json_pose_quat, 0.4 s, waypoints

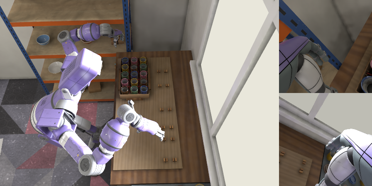R 555 -174 358, 0 0 -100, 100 0 0, 96, tips 15 -12 123, 21 106 124, 4 106 125, -13 107 122. L 225 576 212, 0 1 -100, -38 -93 -1, 62, tips 15 -8 124, 24 -85 125, 6 -85 125, -10 -40 66. Base. Camera 609 -710 1506, -10 55 -83, 99 16 -2
{"right": {"position": [0.555, -0.174, 0.358], "rotation": [0.001, -0.707, -0.707, -0.001], "gripper": 0.096, "thumb": [0.015, -0.012, 0.123], "index": [0.021, 0.106, 0.124], "middle": [0.004, 0.106, 0.125], "ring": [-0.013, 0.107, 0.122]}, "left": {"position": [0.225, 0.576, 0.212], "rotation": [0.003, -0.981, 0.193, -0.002], "gripper": 0.062, "thumb": [0.015, -0.008, 0.124], "index": [0.024, -0.085, 0.125], "middle": [0.006, -0.085, 0.125], "ring": [-0.010, -0.040, 0.066]}, "base": [0.000, 0.000, 0.000]}

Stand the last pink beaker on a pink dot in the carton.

{"right": {"position": [0.555, -0.174, 0.357]}, "left": {"position": [0.222, 0.577, 0.213], "rotation": [0.003, -0.981, 0.192, 0.000], "ring": [-0.010, -0.041, 0.065]}}
